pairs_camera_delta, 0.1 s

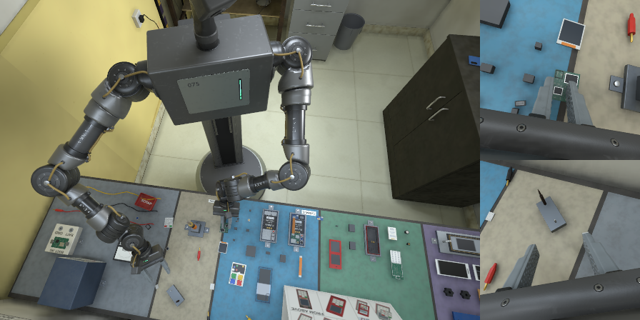R -321 453 939, 30 85 43, -91 40 -15, 63. L -62 295 1070, -4 88 47, -99 -8 7, 19. Base. Camera 1113, -3 -40 -91

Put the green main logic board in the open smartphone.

R: position x=+0 y=+0 z=+0 | L: position x=+1 y=+0 z=+2 rotation rx=+0.1 ry=-0.1 rz=+0.1 | base forward=+0 left=+0 turn_left=+0.0
